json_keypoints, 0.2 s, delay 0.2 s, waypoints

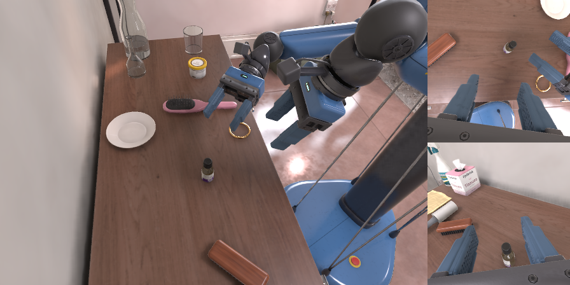R 522 -270 997, 86 37 -34, 40 -92 0, 62. L 492 -131 1074, 30 -30 -91, -51 -86 11, 56. Camera 780 81 1440, -36 -52 -78, -84 54 3
{"right": {"points": [418.6, -314.5, 1038.3, 505.8, -232.2, 997.2, 538.4, -307.5, 997.2]}, "left": {"points": [456.9, -95.2, 1183.3, 473.3, -163.3, 1078.8, 511.7, -98.3, 1070.0]}}

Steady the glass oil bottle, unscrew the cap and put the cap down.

{"right": {"points": [419.1, -314.7, 999.5, 505.6, -232.4, 956.9, 538.5, -307.5, 957.5]}, "left": {"points": [456.9, -94.2, 1143.0, 473.4, -163.4, 1039.2, 511.5, -98.4, 1029.6]}}
